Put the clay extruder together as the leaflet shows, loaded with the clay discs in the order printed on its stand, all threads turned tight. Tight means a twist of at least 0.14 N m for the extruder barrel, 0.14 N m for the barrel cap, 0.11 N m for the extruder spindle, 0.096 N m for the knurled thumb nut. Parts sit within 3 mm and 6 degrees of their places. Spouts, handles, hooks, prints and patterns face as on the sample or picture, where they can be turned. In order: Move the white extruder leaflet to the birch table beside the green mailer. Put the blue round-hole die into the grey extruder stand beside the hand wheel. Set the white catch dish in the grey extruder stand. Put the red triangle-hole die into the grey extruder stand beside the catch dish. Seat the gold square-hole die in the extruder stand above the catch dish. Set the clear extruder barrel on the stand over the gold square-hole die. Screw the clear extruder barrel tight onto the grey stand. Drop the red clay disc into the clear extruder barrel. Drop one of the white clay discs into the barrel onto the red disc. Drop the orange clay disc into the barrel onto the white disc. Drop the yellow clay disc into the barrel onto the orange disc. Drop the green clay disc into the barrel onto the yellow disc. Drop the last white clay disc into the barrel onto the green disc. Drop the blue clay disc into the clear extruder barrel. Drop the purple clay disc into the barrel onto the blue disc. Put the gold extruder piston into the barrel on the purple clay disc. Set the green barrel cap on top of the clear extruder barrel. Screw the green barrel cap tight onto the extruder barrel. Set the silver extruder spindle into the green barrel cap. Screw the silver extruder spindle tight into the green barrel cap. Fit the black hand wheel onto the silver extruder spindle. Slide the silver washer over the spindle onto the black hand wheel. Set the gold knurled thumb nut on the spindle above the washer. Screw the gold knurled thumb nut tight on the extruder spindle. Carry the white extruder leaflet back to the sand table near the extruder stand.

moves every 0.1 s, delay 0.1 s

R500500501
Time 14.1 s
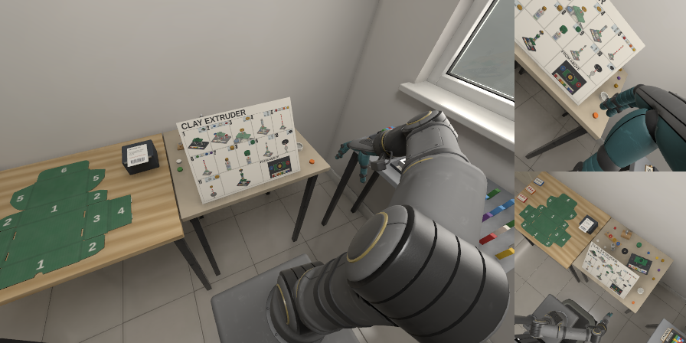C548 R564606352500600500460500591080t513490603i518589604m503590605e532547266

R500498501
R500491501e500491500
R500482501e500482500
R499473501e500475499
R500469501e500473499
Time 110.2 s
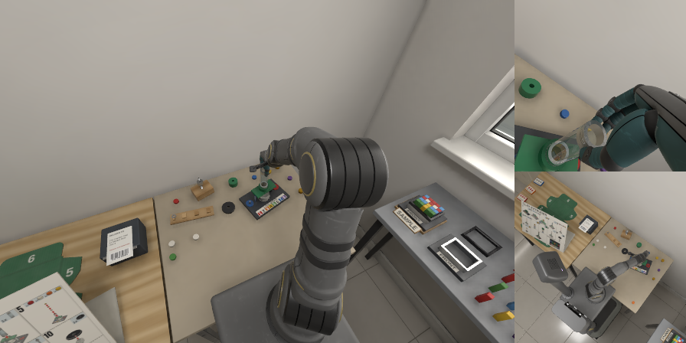C548 R506643384497600503485497599024t511519604i518557605m503555605e525550296

R499500499500521500500
R499499499500522499500e476501496
R499500499500529499500t505518495i500486496
R500500500500540499500
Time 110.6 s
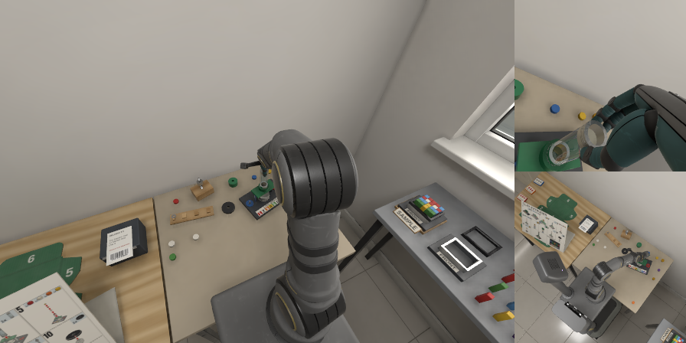C548 R506643383497600503510497599024t511520604i518557605m503556605e516550294

R500499500500551498500
R500499501500560498500
R499499501501566498500
R499499500501569499500
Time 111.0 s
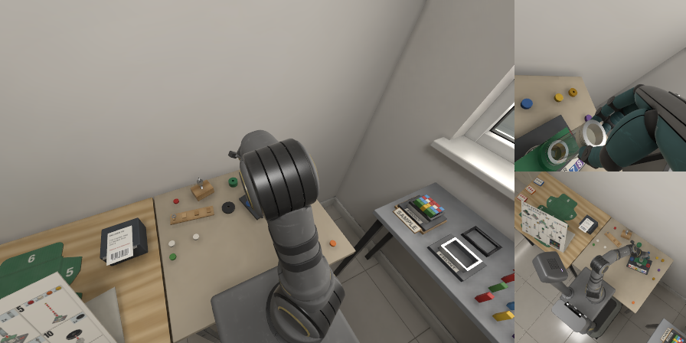C548 R506643384499600503564498577024t512519604i519556605m503555605e506552296

R499500500500570499500
R498500500500570499500
R498500500499566499500
R498500500499556500500
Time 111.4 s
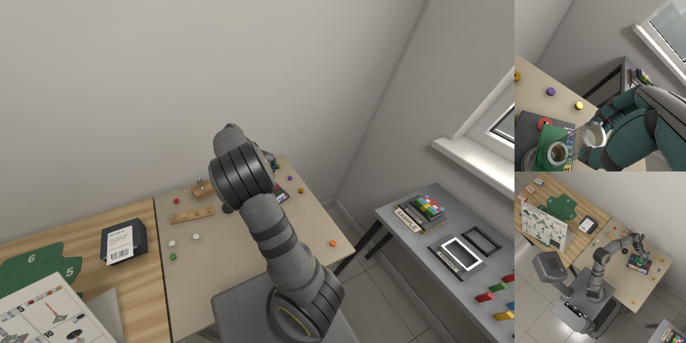C548 R506643383503600503600497506024t511519604i519556605m503554605e493562306

R499500500499542500500
R499500500499525500500
hold
hold
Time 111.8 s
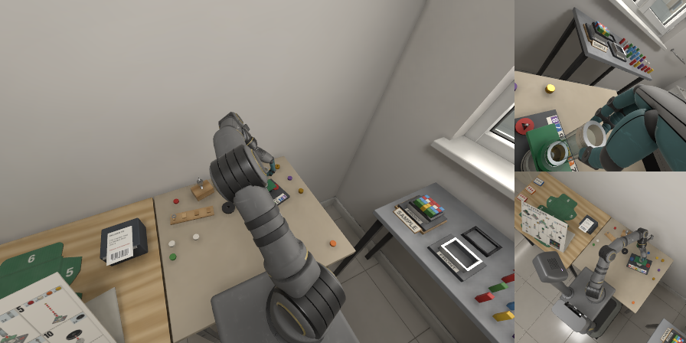C548 R506643383504600501592497460024t512519604i519556605m503555605e491573316

hold
Rt504515497i498489497m500497499
Rt502507499i499495499m500498500
R500500501500499500500t499500500i501500500m500501500
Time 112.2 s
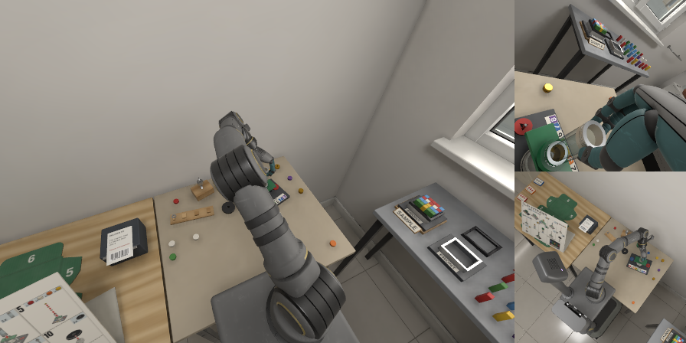C548 R506643383504600501591497459024t512519604i518556606m503555605e490574317

R500500501500497500500t499499500i501501500
R500500501500488500500t500498500i500501500m500502500
R500500501500477500500t500498500i500501500m500502500
R501499501500460500500t500496500i500503500m500504500
